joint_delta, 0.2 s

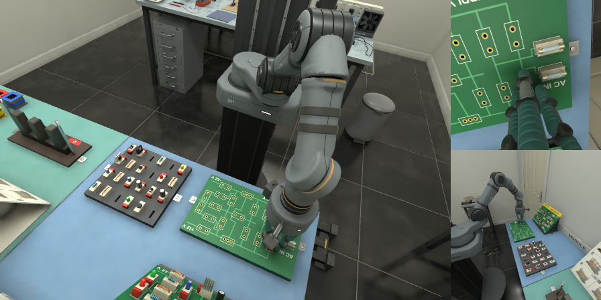R joints -45 22 39 102 -12 45 161, 524 257 835, 0 0 -100, -50 86 0, 26. Torso joints 709. Base. Camera 843 193 1466, -65 -20 -73, -39 92 9

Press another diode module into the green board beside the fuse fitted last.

R501498491499496512497508 B500500500
